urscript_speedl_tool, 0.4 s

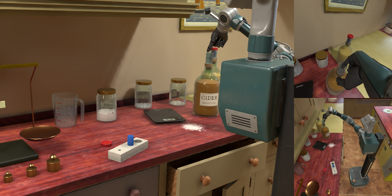R 327 176 1778, -39 91 14, 35 1 94, 17, tips 16 23 124, 16 66 124, 6 43 73, -10 40 65, -21 39 59. Base. Camera 1452, 1 24 97, 100 -3 0

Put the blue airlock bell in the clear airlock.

speedl(in_tool([-0.081, -0.159, 0.016, 0.00, -0.01, -0.04]), a=5)
rq_move(195)
set_thumb([-0.004, -0.035, 0.007])
set_index([-0.007, 0.045, 0.010])
set_middle([0.000, 0.000, 0.005])
set_ring([0.000, 0.000, 0.006])
set_little([-0.001, 0.000, 0.004])
set_base([0.000, 0.000, 0.000])
